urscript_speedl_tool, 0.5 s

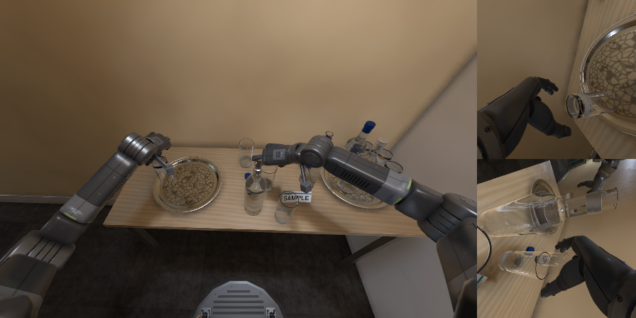R 122 521 455, 5 83 56, -100 0 9, 93, tips 15 -7 125, 24 101 126, 6 101 126, -10 40 66, -22 39 59. L -319 506 485, -52 81 25, -42 1 -91, 84, tips 15 3 124, 23 -97 126, 7 -97 125, -10 -40 66, -22 -39 60. Base. Head 0 47. Camera 698, 0 74 67, 100 0 0

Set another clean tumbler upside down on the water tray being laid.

speedl(in_tool([0.035, 0.001, 0.051, 0.00, 0.00, 0.00]), a=5) # right
rq_move(35) # right
set_thumb([0.000, 0.012, 0.000]) # right
set_index([0.000, -0.015, 0.000]) # right
set_middle([0.000, -0.012, 0.000]) # right
set_ring([0.000, 0.000, 0.000]) # right
set_little([0.000, 0.000, 0.000]) # right
speedl(in_tool([0.000, 0.000, 0.000, 0.00, 0.00, 0.00]), a=5) # left
rq_move(32) # left
set_thumb([0.000, 0.000, 0.000]) # left
set_index([0.000, 0.000, 0.000]) # left
set_middle([0.000, 0.000, 0.000]) # left
set_ring([0.000, 0.000, 0.000]) # left
set_little([0.000, 0.000, 0.000]) # left
set_base([0.000, 0.000, 0.000])
set_head([0.00, 0.00])
